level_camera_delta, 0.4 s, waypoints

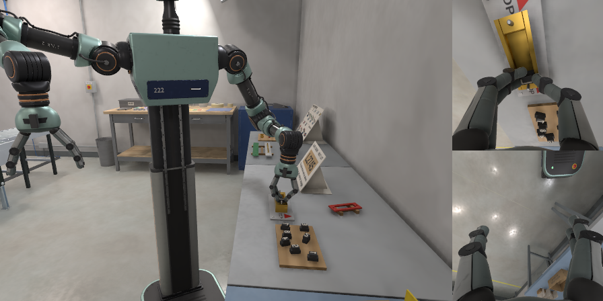R -447 216 652, 0 100 0, 92 0 38, 126, tips 0 -75 146, 12 74 147, -12 74 147. L 219 474 1005, -9 100 0, 92 8 -38, 12, tips 0 15 145, 12 -9 145, -12 -17 147. Base. Camera 534, 0 27 96, 100 1 0

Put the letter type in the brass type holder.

R500500500500500500500 L500502500500496500509t500505500i500494500m500495499 B500500500
